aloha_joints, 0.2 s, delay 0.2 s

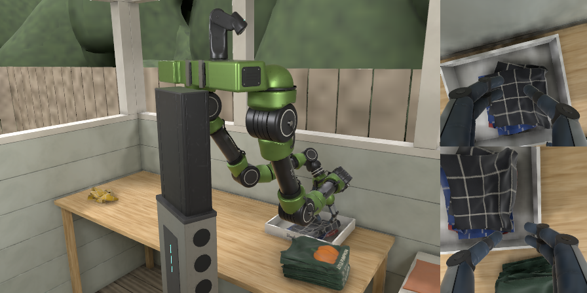R joints -17 19 81 41 -95 88, 565 3 923, 13 5 -99, 38 -93 0, 34, tips 0 -26 145, 12 25 147, -12 25 147. L joints -5 25 77 35 -84 95, 671 120 946, 23 7 -97, 6 -100 -6, 32, tips 0 25 145, 12 -24 146, -12 -24 147. Torso joints 717. Base. Camera -591 -1079 1659, 48 84 -25, 86 -50 -2
[-0.087, 0.437, 1.336, 0.603, -1.466, 1.653, 0.25, 0.000, 0.025, 0.145, 0.012, -0.024, 0.146, -0.012, -0.024, 0.147, -0.296, 0.337, 1.421, 0.708, -1.662, 1.529, 0.27, 0.000, -0.026, 0.145, 0.012, 0.025, 0.147, -0.012, 0.025, 0.147, 0.717, 0.000, 0.000, 0.000]

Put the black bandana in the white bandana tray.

[-0.031, 0.410, 1.387, 0.589, -1.666, 1.349, 0.25, 0.000, 0.026, 0.145, 0.012, -0.024, 0.146, -0.012, -0.024, 0.147, -0.264, 0.280, 1.601, 0.725, -1.779, 1.590, 0.27, 0.000, -0.026, 0.146, 0.012, 0.026, 0.147, -0.012, 0.025, 0.147, 0.717, 0.000, 0.000, 0.000]
